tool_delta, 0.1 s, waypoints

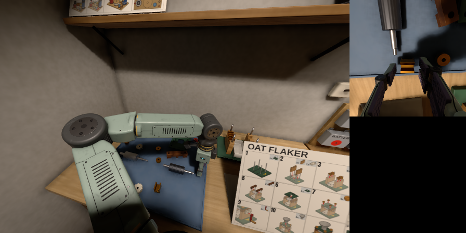R 121 499 319, 0 100 0, 35 0 94, 46. Base. Camera 549, 0 56 83, 100 0 0

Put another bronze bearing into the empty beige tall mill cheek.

R501500518501500500500 B500500500
